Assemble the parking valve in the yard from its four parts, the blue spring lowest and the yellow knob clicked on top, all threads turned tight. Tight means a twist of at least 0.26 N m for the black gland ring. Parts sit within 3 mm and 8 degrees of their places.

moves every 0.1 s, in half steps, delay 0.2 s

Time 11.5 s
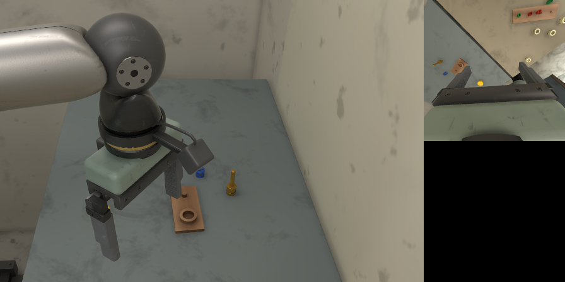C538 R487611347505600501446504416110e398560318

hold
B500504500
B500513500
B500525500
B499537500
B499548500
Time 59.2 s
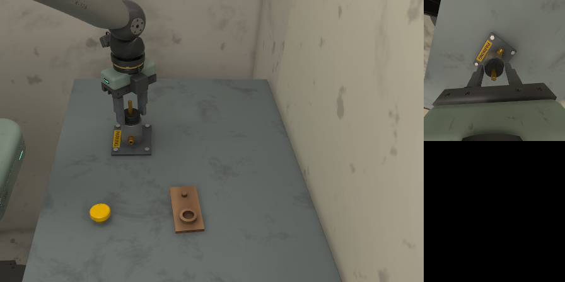C538 R465654464500600500556499583048e409553406

R500500500500398500500
R499500498500398500500
R500502500500398500500
R500502500500398500500e538554456
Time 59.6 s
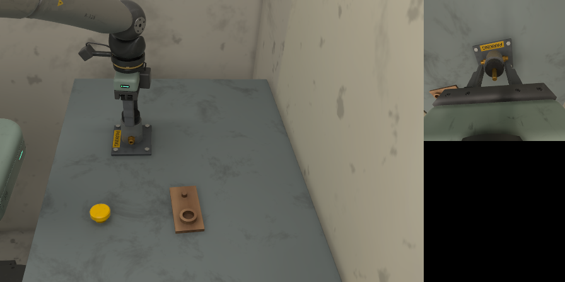C538 R465654464500600500480500598048e416562394

R501500502500396500500
R500500500500398500500e536556464
R498500501499398498500
R500500500499398498500e535556471
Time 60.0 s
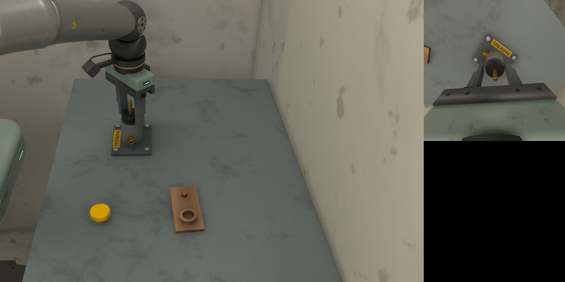C538 R465654464500600500416500554048e425575385

R500500500500398500500
R500502500500398500500
R500500500500398500500e530554485
R500500500500404500500
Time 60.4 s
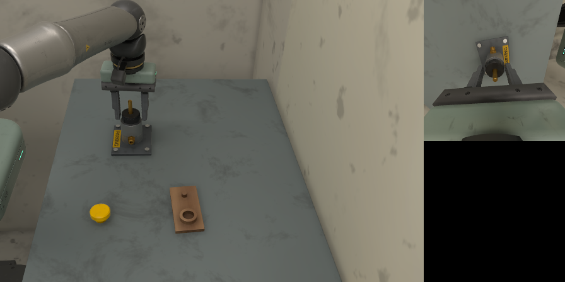C538 R465654464500600500402500478048e432587380

R500502500500418500500e523544493
R498500501499442498500
R500500500499474498500
hold
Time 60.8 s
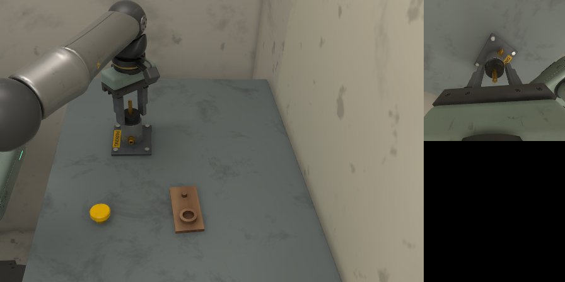C538 R465654464500600500438500422048e437596378

hold
R500500500500500500487
hold
hold
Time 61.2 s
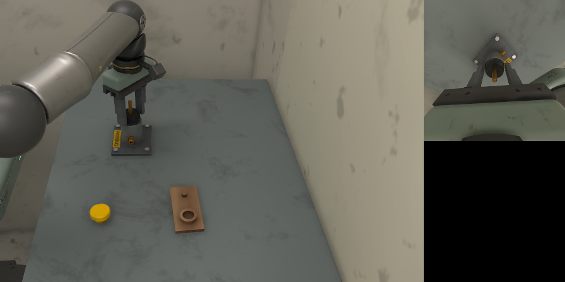C538 R465654464501600500443500418048e437596378

R500500500500500500495
R500500500500514500500
R500500500501542502500e493484504
R500500500501566502500
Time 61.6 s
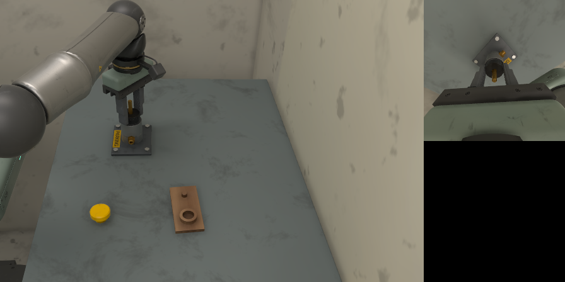C538 R465654464501600500440500420038e436595378

R500500500500584500500e479458511
R500500500500596500500
R501500502500600500500e471448519
R503500501498600501500
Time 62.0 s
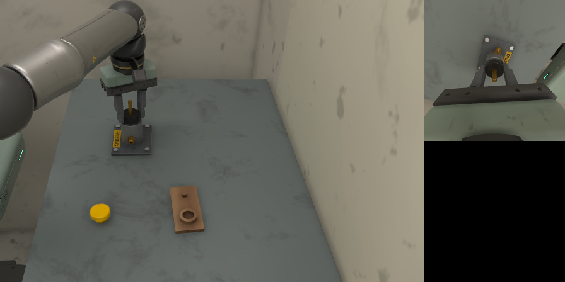C538 R464654464500600500405500470038e432587380

R503500501500598500500e471448523
R503500501500598500500
R503500501500598500500
R503500501500598500500e468450534
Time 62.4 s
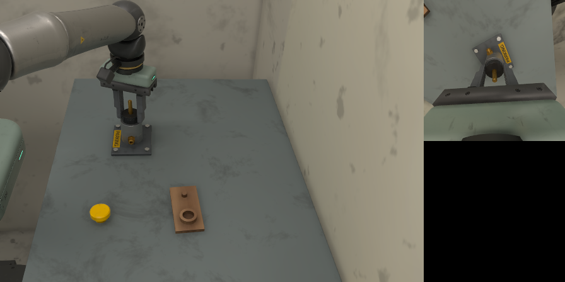C538 R464654464500600500410500544038e425575385

R503500501500598500500
R503500501500600500500
R503500501500600500500e467456546
R504500500500598500500
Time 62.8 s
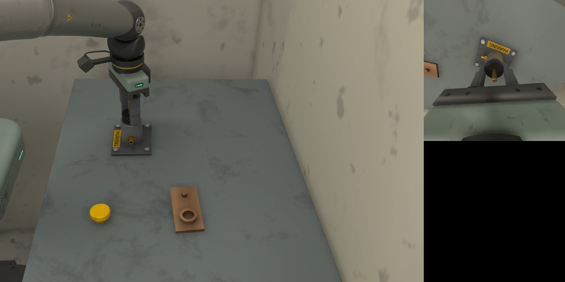C538 R464654464500600500466500594038e417563394

R504500500500598500500
R504500500500598500500
R504500500500600500500
R504500498500600500500
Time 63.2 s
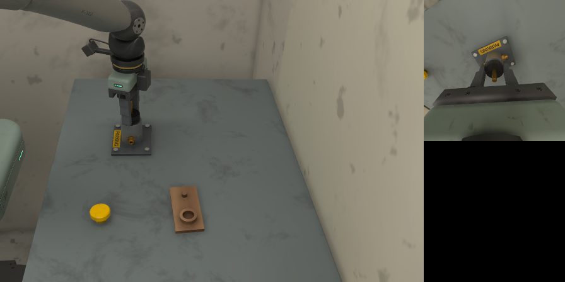C538 R464654464500600500540500591038e410554406

R504500498499598498500
R504500498499592498500
R504500498499578498500
R504500498499562498500
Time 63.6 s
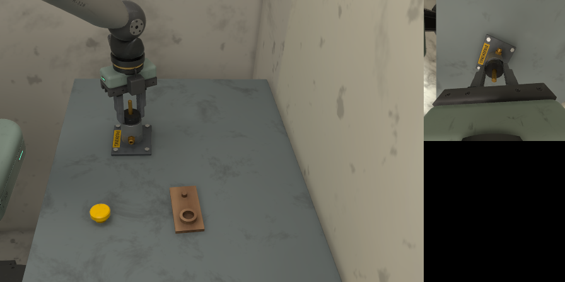C538 R464654464500600500592500540038e403548417

R504500498499548498500
R504500498500540500500
R502500499500538500500
R502500499499534498500
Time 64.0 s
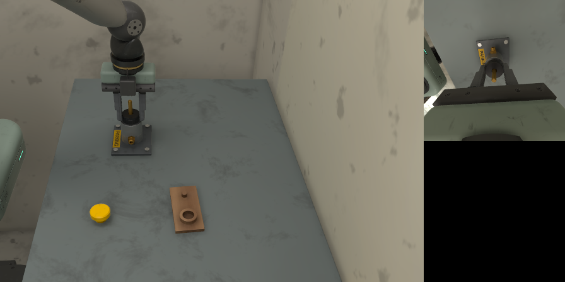C538 R464654464500600500600500502038e401547421

R502500499500524500500
R500500500500500500500
hold
hold
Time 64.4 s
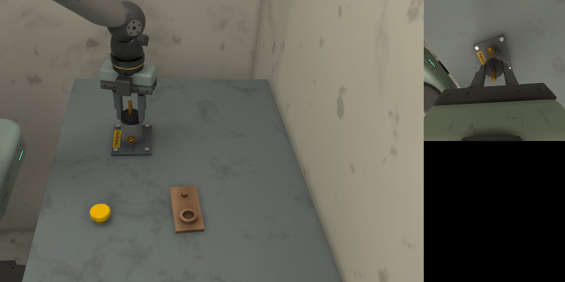C538 R464654464500600500599500488038e400546423

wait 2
R500500500500500500500
R500500500500514500500
R500500500500526500500
R500500500500530500500
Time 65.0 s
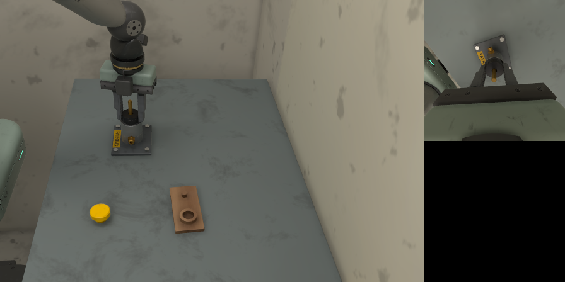C538 R464654464500600500599500486038e400546423

R500500500500524500515
hold
hold
R500500500500502500500
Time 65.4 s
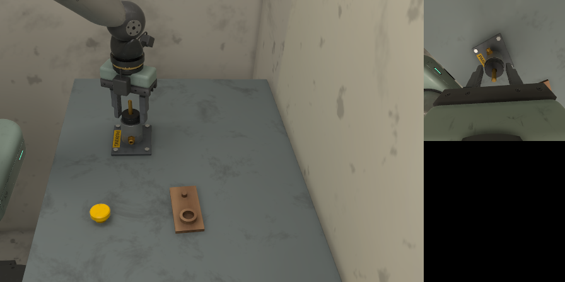C538 R464654464500600500596500471054e400546424

R500498500500502500500
R499484494502506499500
R497468481505512497500
R494466456510520497503
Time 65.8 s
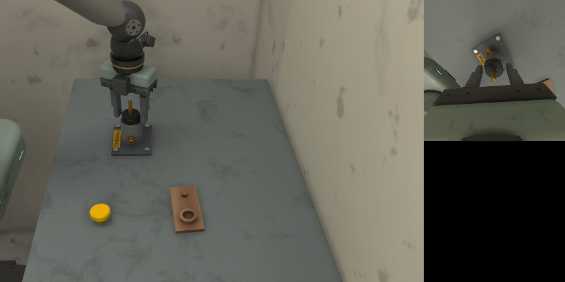C538 R464653463500600501595500468054e398545425

R490474436513528495500
R488486428514532493500
R487496426513532491500
R491504428513532491500e470500547
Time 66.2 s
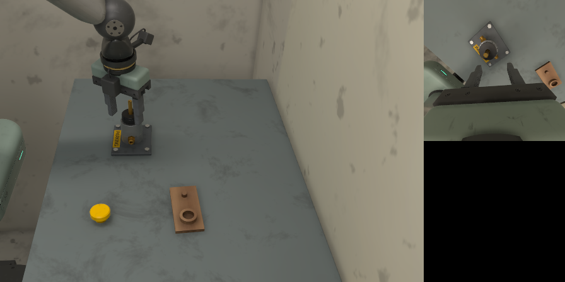C538 R462647451505599510587500450057e382542437

R490508431513532491500e483500520
R490510431511530490500
R490512431510532488500
R492514430510532488500e504502512
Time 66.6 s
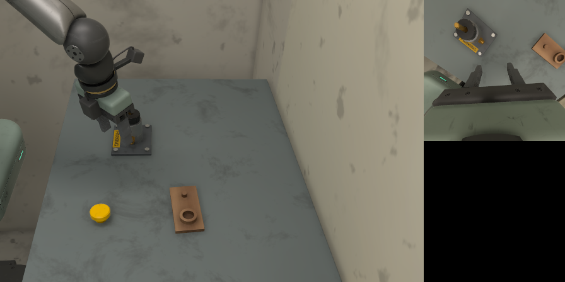C538 R460648435516597517572500431057e378542444

R492516430510532488500e510502506
R493518428509532487500e512500492
R492520426507532487500e511498477
R492524426505530488500e511498463
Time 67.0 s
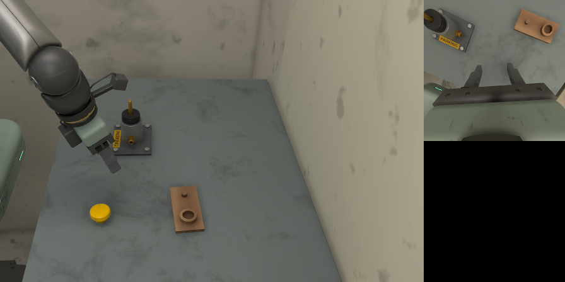C538 R459652419530593519552500415057e379542444

R491528428504528487500e507498452
R493524445504520489500
R494520467502512495500
R498512483
